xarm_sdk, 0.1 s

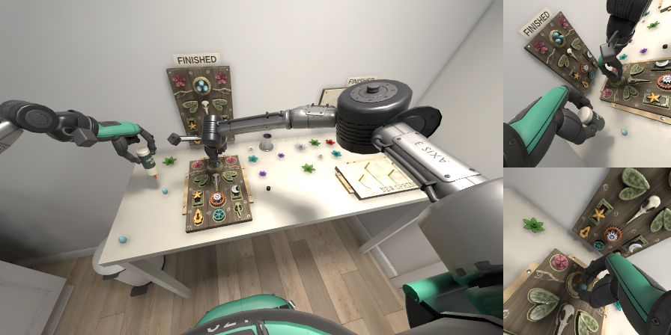R 589 18 59, -2 1 -100, 100 1 -2, 18, tips 15 31 125, 23 63 126, 6 63 126, -10 40 65, -22 39 58. L 541 212 161, 9 -7 -99, -75 65 -11, 28, tips 15 -25 124, 24 -68 125, 6 -68 125, -10 -43 55, -22 -42 51. Base. Head -12 42. Camera 112 -18 498, 68 -15 -72, -21 -98 1
right.set_servo_cartesian([589.0, 18.4, 58.6, -179.1, -0.3, 90.5])
right.set_gripper_position(156)
right.move_thumb(15.1, 30.7, 124.7)
right.move_index(23.4, 63.4, 125.7)
right.move_middle(6.3, 63.2, 125.7)
right.move_ring(-9.7, 40.5, 64.8)
right.move_little(-21.7, 39.4, 58.2)
left.set_servo_cartesian([541.5, 212.4, 161.4, -173.6, 0.0, -130.6])
left.set_gripper_position(246)
left.move_thumb(14.8, -25.3, 124.0)
left.move_index(23.8, -67.6, 125.2)
left.move_middle(5.9, -68.5, 125.2)
left.move_ring(-9.9, -43.0, 55.5)
left.move_little(-21.7, -41.7, 51.0)
base.move(0.0, 0.0, 0.0)
head.move(-12.0, 42.1)

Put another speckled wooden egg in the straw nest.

right.set_servo_cartesian([574.9, 52.2, 70.2, -179.0, -0.3, 92.0])
right.set_gripper_position(198)
right.move_thumb(14.9, 28.4, 124.7)
right.move_index(23.4, 65.7, 125.8)
right.move_middle(6.3, 65.5, 125.7)
right.move_ring(-9.7, 40.6, 65.7)
right.move_little(-20.7, 39.4, 59.2)
left.set_servo_cartesian([542.4, 249.1, 162.0, -173.5, 0.0, -130.6])
left.set_gripper_position(115)
left.move_thumb(14.8, -34.3, 122.2)
left.move_index(22.3, -62.9, 124.3)
left.move_middle(5.9, -65.1, 124.1)
left.move_ring(-10.0, -43.2, 55.1)
left.move_little(-21.1, -40.8, 51.8)
base.move(-0.1, 0.0, 0.0)
head.move(-12.0, 42.0)
